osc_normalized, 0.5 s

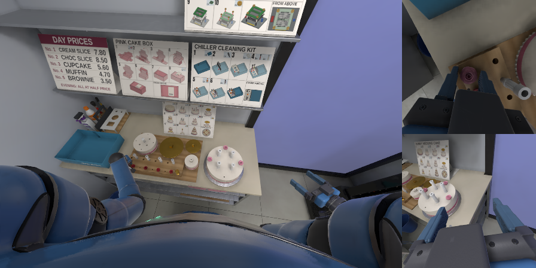R 331 -464 292, 81 42 -41, 46 -89 1, 94. L 432 549 47, 22 27 -94, 78 -63 0, 43. Base. Camera 103 5 940, 58 4 -82, 7 -100 0

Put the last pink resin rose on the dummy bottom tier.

[0.000, 0.000, 0.000, 0.000, 0.000, 0.000, -1.00, 0.000, -0.001, -0.003, 0.000, 0.000, 0.000, 1.00, 0.000, 0.000, 0.000]
